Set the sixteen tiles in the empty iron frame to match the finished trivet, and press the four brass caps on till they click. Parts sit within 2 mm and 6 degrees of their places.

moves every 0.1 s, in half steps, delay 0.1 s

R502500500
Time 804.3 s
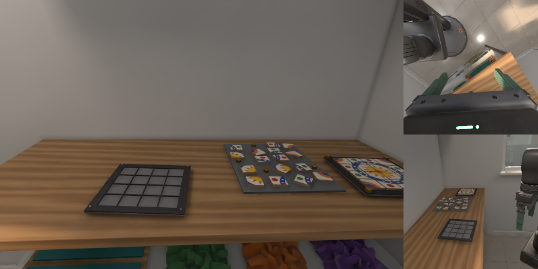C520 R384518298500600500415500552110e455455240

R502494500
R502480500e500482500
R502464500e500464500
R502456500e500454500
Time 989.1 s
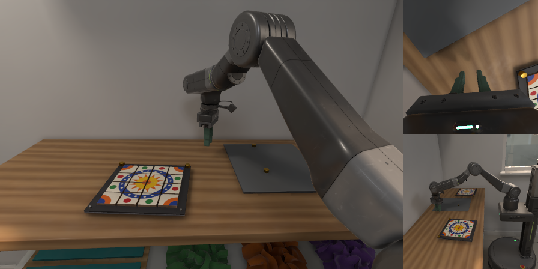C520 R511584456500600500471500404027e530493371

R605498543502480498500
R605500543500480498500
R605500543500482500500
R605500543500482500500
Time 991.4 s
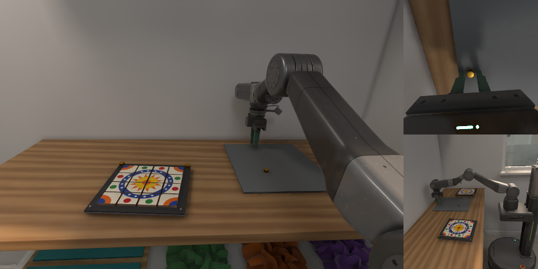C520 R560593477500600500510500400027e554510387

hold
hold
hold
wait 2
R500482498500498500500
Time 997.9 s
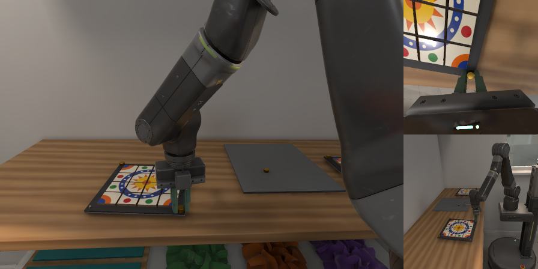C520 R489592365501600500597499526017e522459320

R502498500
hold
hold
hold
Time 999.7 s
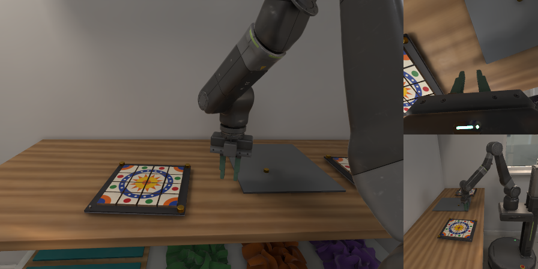C520 R524584394500600500596500473027e539457332

R588500569500534500500
R588500569500534500500
R588500569502534498500
R586502567502534498500
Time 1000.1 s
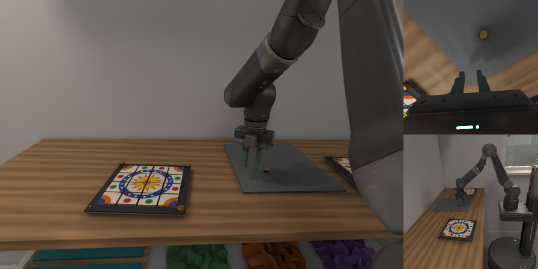C520 R543584409500600499587500450027e547460342

R575510560500534500500
R562518548500534500500
R537522528502532498500
R515518510502528498500
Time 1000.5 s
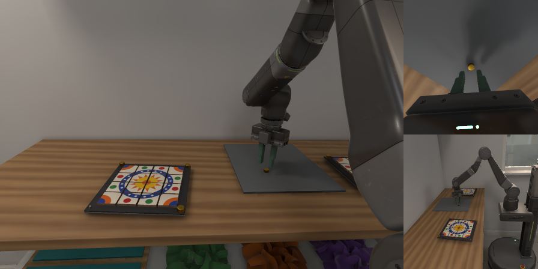C520 R558587421500600499571500430027e554466352

R502510500502516500500
R500502498500506500500
hold
hold
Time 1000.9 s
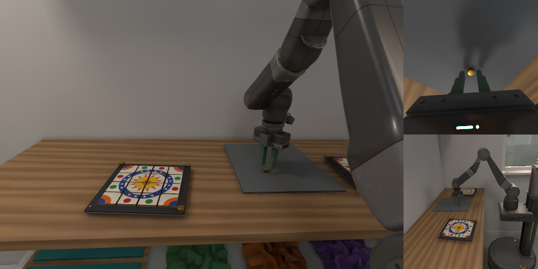C520 R559589421500600499563499423027e554467354

hold
hold
R498498498
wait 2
R500500498
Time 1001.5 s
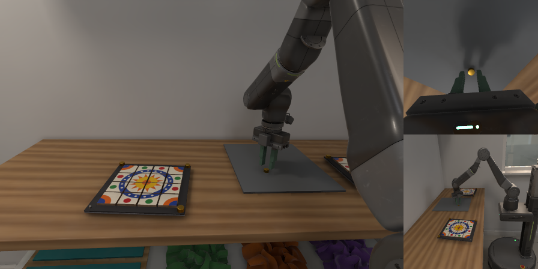C520 R558589421500600499564499423027e554467354

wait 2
R502512496
R501526494502500500482
R502522496
R500506498500500500500
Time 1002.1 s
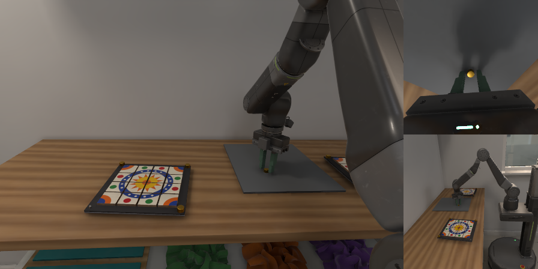C520 R558593421500600500564500423027e554468355

hold
hold
hold
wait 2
R502482498
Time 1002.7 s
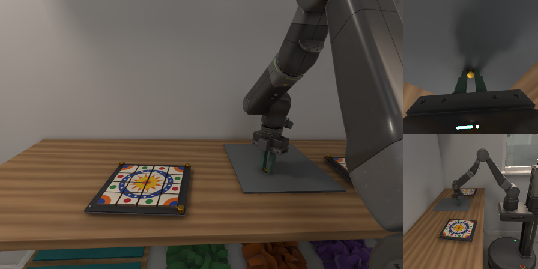C520 R558593421500600500564499423017e553469356

R496466496
R474458487
R447460474500498500500
R421470462
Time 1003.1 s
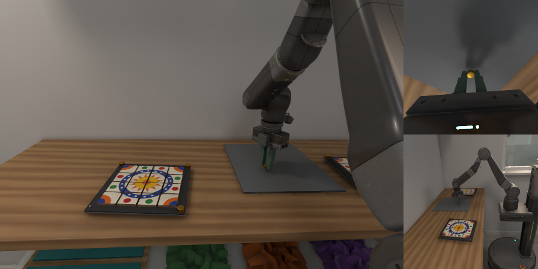C520 R556588420500600500564500423017e553466352

R405484456
R397494455
R397498455500498500500
R398500453
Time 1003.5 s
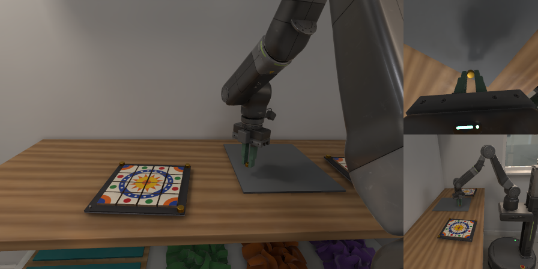C520 R537584411501600500564499423017e545462344

R398500453
R398498453
R398498453500498502500
R398498453
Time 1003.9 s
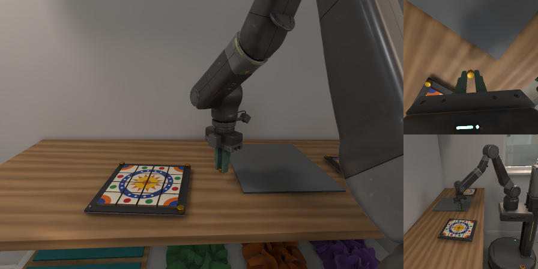C520 R514584402501600500565499424017e535462338

R399498455
R399498455
R398498453500498502500
R398498453
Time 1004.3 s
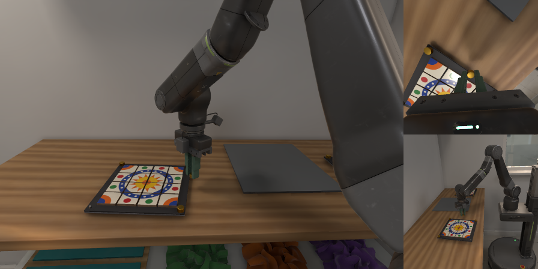C520 R492584392501600500566500424017e525463332

R399498455
R401498454
R400500452498498500500
R398498453
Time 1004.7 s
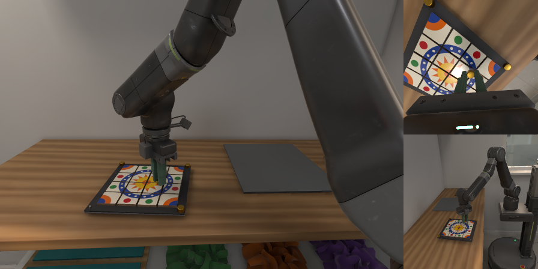C520 R470584383501600500566500425017e515466327

R399500455500498502500
R399500455
R402502454
R413508459
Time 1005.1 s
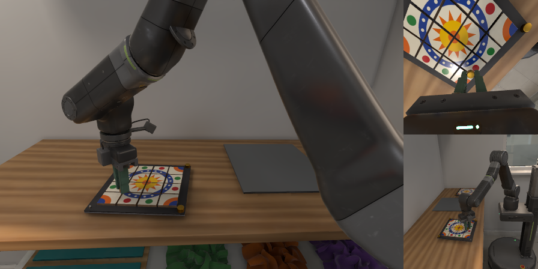C520 R448584373501600500567500426017e504471323

R430516467500498500500
R458520480
R483518492
R498510498
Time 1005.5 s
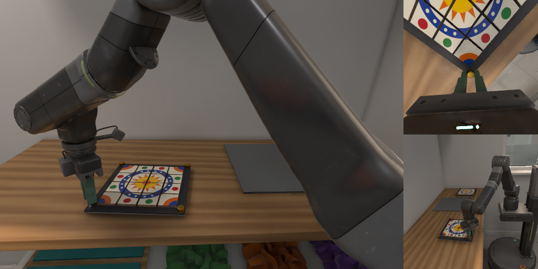C520 R432587366501600500568499427017e494478320

hold
hold
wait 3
R504498500
hold
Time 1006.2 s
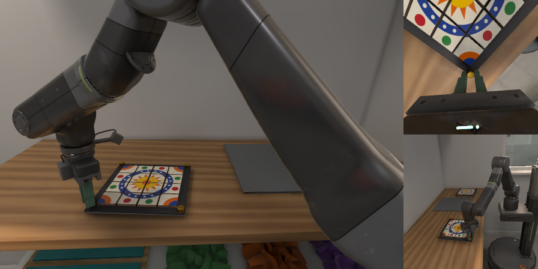C520 R432589366501600500568500427017e494479320

R504498500
hold
R502498500
hold
R502500500
R502502498
R500506498
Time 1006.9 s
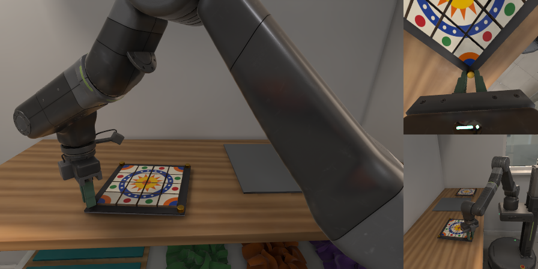C520 R432589366501600500568500427017e494479320

R500510498
R502506500
hold
R502498500
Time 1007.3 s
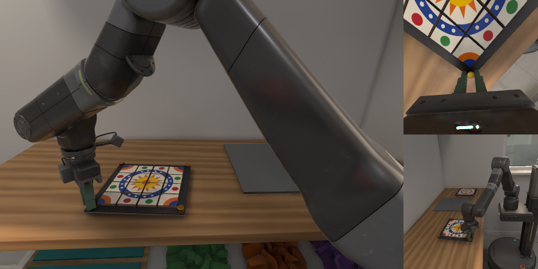C520 R432591366501600500568499427017e493480321

hold
R502500500
R502504500
R502510500
R502514500
R502516500
R502516500
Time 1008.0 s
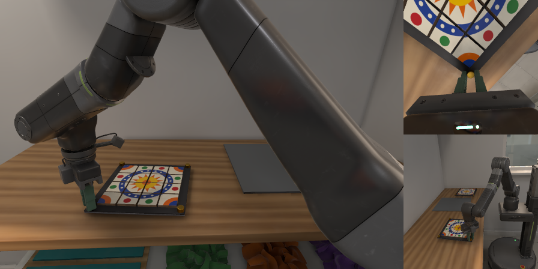C520 R432591366500600500568500427017e493480321

hold
hold
hold
R502504500
R502494500
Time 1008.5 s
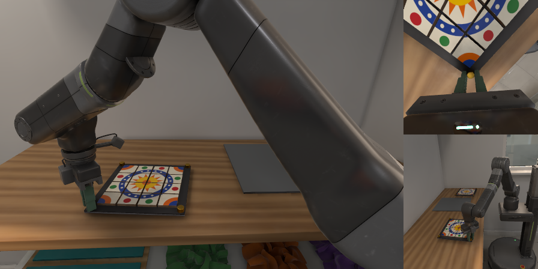C520 R432592366501600500568500426017e493480321

R502492500
hold
hold
R502494500500500502510
R502496500
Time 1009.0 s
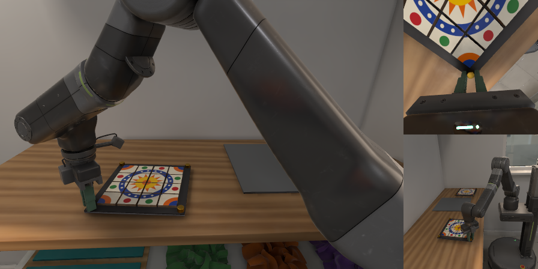C520 R432592366501600500568500426017e493480321

R502498500
hold
hold
hold
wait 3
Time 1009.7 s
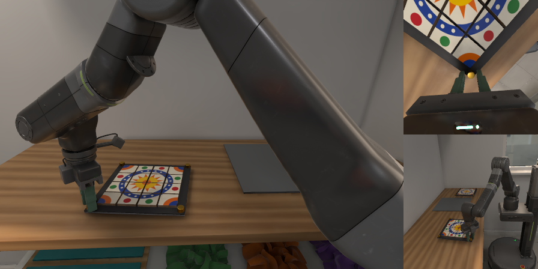C520 R432591366500600500568500426027e493480321

R502480500
R504462498500500500540
R516446484500500500540
R529438471500500500540
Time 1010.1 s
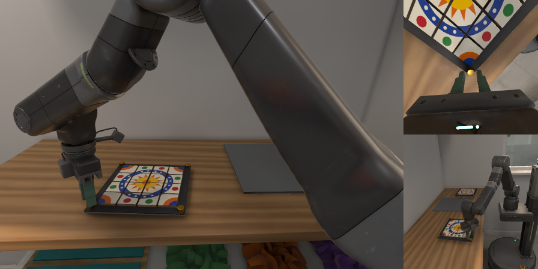C520 R432586366500600500568500426027e495478320

R542422457500500500540
R547414453500498500540
R544420457500498500540
R535438466500500498528
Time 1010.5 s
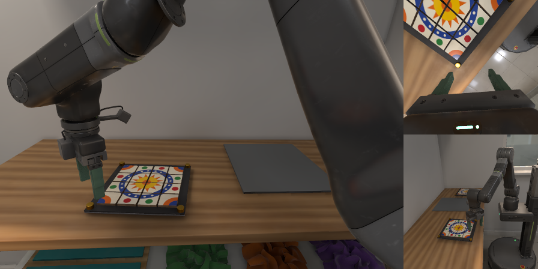C520 R441570357500600500568501427092e506466313

R520466480
R507488493
hold
hold
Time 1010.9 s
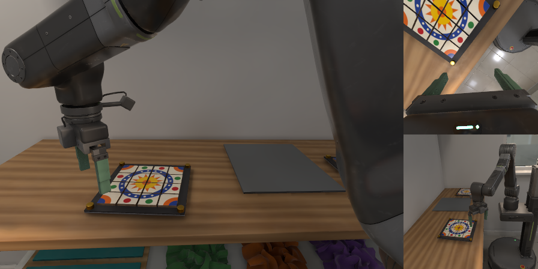C520 R444564354500600500568500427110e512461309

R504498500
hold
hold
hold
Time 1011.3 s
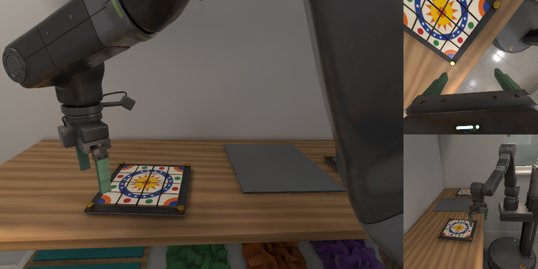C520 R444564354501600500568500427110e512461309

hold
hold
hold
hold
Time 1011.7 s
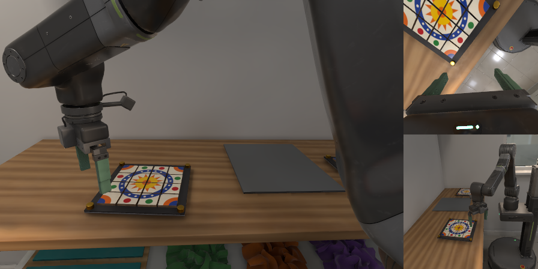C520 R444564354501600500568500427110e512461309

hold
hold
hold
hold
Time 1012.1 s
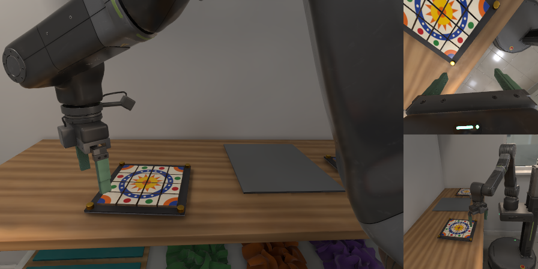C520 R444564354501600500568500427110e512461309

done
